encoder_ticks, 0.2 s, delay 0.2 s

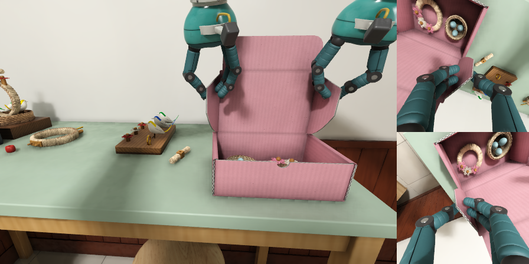R joints 89 67 -56 100 77 -84 -17, 586 -223 184, 36 5 -93, 32 93 17, 7, tips 0 -13 144, 12 9 145, -12 14 146. L joints 102 37 -63 87 70 -89 0, 586 9 182, 36 -6 -93, -30 94 -17, 16, tips 0 18 146, 12 -14 147, -12 -16 147. Torso joints 442. Base. Head 5 19. Camera 197 8 224, 94 8 -32, 8 -100 0
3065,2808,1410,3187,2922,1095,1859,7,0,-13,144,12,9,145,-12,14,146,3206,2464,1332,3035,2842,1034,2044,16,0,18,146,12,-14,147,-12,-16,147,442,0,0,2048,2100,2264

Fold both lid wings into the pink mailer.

3031,2817,1384,3371,2721,1086,2202,0,0,-9,143,12,8,145,-12,7,144,3211,2433,1263,3161,2681,985,2375,9,0,15,145,12,-5,147,-12,-15,147,442,0,0,2048,2100,2264
